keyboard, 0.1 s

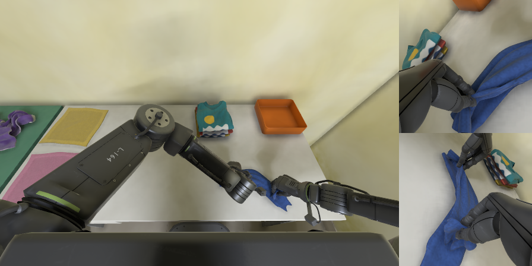R 299 614 153, 0 100 0, -68 0 73, 0, tips 12 32 106, 17 44 106, 4 43 106, -11 39 102, -23 40 92. L 139 612 217, 0 100 0, -13 0 -99, 0, tips 13 -30 105, 19 -43 106, 3 -42 107, -11 -39 103, -23 -40 92. Base. Head 0 54. Camera 1426, 0 81 58, 100 0 0

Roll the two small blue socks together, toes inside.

-
